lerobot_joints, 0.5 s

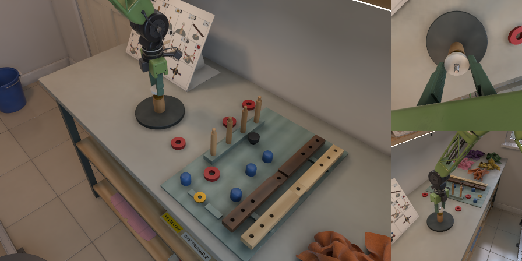R joints -17 39 109 0 33 10, 782 221 104, 0 0 -100, 12 -99 0, 45. Torso joints 666. Base. Camera 596 -678 773, 24 68 -69, 93 -35 -2
{"j1.pos": -16.9, "j2.pos": 38.6, "j3.pos": 108.6, "j4.pos": 0.4, "j5.pos": 32.8, "j6.pos": 9.8, "grip.pos": 43, "t1.pos": 666.1, "forward.pos": 0.0, "left.pos": 0.0, "turn_left.pos": 0.0}

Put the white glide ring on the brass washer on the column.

{"j1.pos": -16.9, "j2.pos": 39.9, "j3.pos": 109.0, "j4.pos": 0.4, "j5.pos": 31.0, "j6.pos": 9.8, "grip.pos": 56, "t1.pos": 666.2, "forward.pos": -0.1, "left.pos": 0.2, "turn_left.pos": 0.0}
